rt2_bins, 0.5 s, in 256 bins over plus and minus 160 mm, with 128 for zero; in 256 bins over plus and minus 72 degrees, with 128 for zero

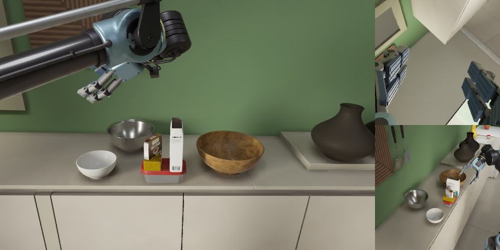R 574 -71 428, 33 80 -50, -85 2 -53, 88. Camera -113 -283 591, 92 -6 -38, -5 -100 4

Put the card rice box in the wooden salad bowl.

0 162 65 98 78 118 167 68
